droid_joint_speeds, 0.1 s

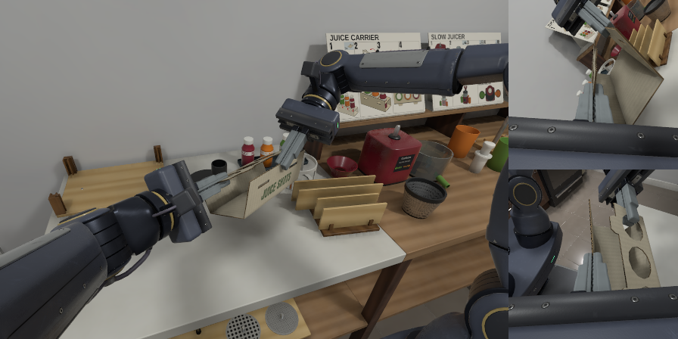R joints -10 24 -1 83 35 90 74, 422 -43 296, -31 77 -56, 92 38 1, 1. L joints 49 15 50 118 71 48 0, 449 73 276, 38 -91 -15, -59 -11 -80, 1. Torso joints 479. Base. Camera 91 246 569, 69 -46 -56, -53 -84 5

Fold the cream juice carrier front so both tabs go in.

[-0.01, 0.23, -0.02, -0.30, 0.03, 0.26, 0.35, 1.00, 0.10, 0.13, 0.15, 0.00, -0.10, -0.08, -0.68, 1.00, -0.001, 0.000, 0.000, 0.00]
